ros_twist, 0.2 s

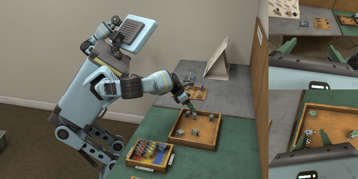R 579 -260 88, 61 9 -79, 11 -99 -3, 46. L 253 513 302, 72 -41 -56, -50 -86 -1, 110. Base. Camera 307 -1694 791, -3 92 -38, 100 3 -1

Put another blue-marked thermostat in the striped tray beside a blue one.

right_twist: {linear: {x: 0.056, y: 0.099, z: -0.040}, angular: {x: -0.11, y: -0.03, z: -0.37}}
right_gripper: {position: 0.046}
left_twist: {linear: {x: 0.000, y: 0.000, z: 0.000}, angular: {x: 0.00, y: 0.00, z: 0.00}}
left_gripper: {position: 0.110}
cmd_vel: {linear: {x: 0.000, y: 0.000}, angular: {z: 0.00}}
